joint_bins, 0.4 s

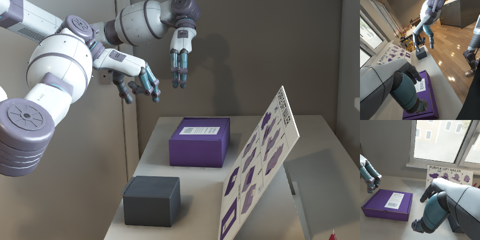R joints 66 16 -75 124 9 -102 105, 543 179 221, 20 36 -91, 96 -27 11, 39, tips 21 17 154, 21 99 155, 9 54 93. L joints 46 56 -18 91 98 -94 -62, 614 420 220, -6 -4 -100, -14 99 -4, 62, tips 21 -17 153, 30 -99 155, 6 -100 154. Torso joints 534. Base. Camera 840 -1180 543, -13 95 -27, 99 13 -4

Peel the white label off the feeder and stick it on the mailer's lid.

done
